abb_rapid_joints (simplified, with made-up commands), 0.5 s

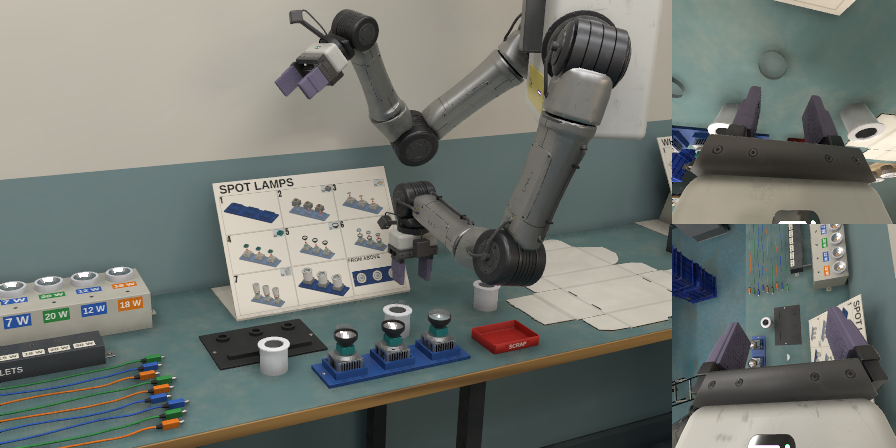R joints 45 4 -31 114 28 -94 19, 555 7 493, 63 50 -60, 56 -82 -10, 94. L joints 13 1 -59 94 12 -99 -1, 312 -63 79, 0 0 -100, -87 -49 0, 53. Torso joints 534. Base. Camera 323 1626 746, 9 -95 -31, -100 -10 1
T_ROB_R: MoveAbsJ [44.5,3.8,-30.7,114.1,27.5,-93.6,18.8], v10, fine, tool0;
T_ROB_R: g_MoveTo 94.0;
T_ROB_L: MoveAbsJ [13.2,1.3,-58.5,93.5,12.1,-99.2,-1.2], v10, fine, tool0;
T_ROB_L: g_MoveTo 52.5;
Set_torso [533.6];
Set_base [0.0,0.0,0.0];

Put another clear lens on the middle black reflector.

T_ROB_L: MoveAbsJ [15.0,-0.2,-57.9,84.0,12.5,-92.1,-3.4], v100, fine, tool0;
Set_base [0.2,0.1,0.0];
